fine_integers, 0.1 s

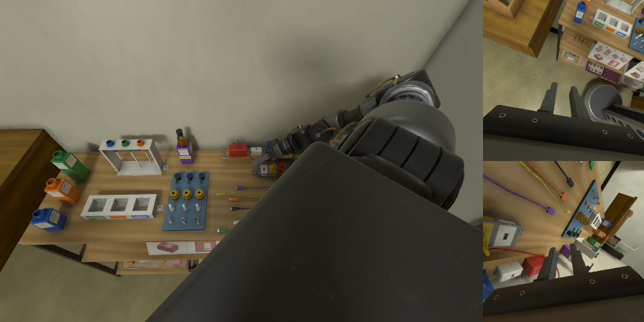R 394 -473 133, 54 60 -59, -18 76 62, 25. L 454 534 358, 40 -30 -87, -60 -80 0, 25. Base. Head -48 53. Camera 99 -55 814, 40 -45 -80, -74 -67 0
39407,-47309,13325,376,23664,9115,2485,45389,53383,35757,27338,-9190,7278,2472,0,0,0,-8367,9269

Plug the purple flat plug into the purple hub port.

38264,-46074,11774,-4365,22121,7373,2485,45402,53398,35737,27337,-9189,7277,2472,15,0,1,-8355,9268
